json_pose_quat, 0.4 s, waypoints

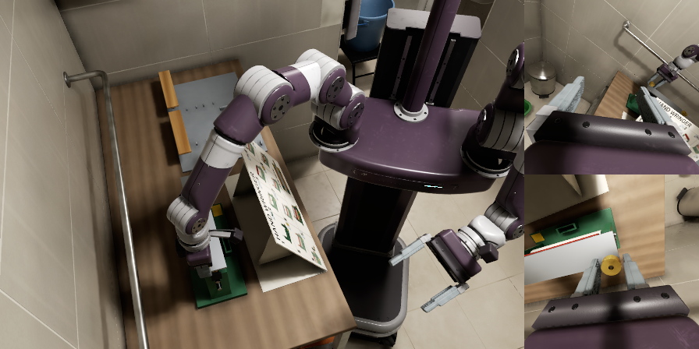R 442 -434 218, -1 0 -100, 91 42 -1, 41. L 447 15 344, 63 -71 -32, -63 -70 34, 94. Base. Camera 849 -165 1170, -58 -16 -80, -23 97 -3
{"right": {"position": [0.442, -0.434, 0.218], "rotation": [0.005, -0.537, -0.844, 0.005], "gripper": 0.041}, "left": {"position": [0.447, 0.015, 0.344], "rotation": [0.332, 0.789, -0.195, 0.478], "gripper": 0.094}, "base": [0.000, 0.000, 0.000]}

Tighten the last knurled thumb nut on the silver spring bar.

{"right": {"position": [0.442, -0.434, 0.219], "rotation": [0.007, -0.137, -0.991, 0.005]}, "left": {"position": [0.446, 0.015, 0.344]}}
